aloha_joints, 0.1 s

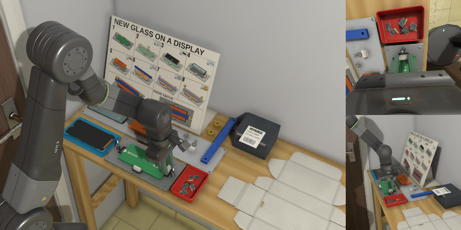R joints 42 34 103 -12 37 -91, 325 -361 38, -1 -15 -99, -84 53 -7, 23. Torso joints 441. Camera -493 -339 1051, 72 -3 -69, -2 -100 2
[0.732, 0.598, 1.805, -0.203, 0.653, -1.580, 0.21, 0.441]

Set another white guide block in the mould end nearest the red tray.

[0.730, 0.609, 1.816, -0.223, 0.624, -1.558, 0.00, 0.441]
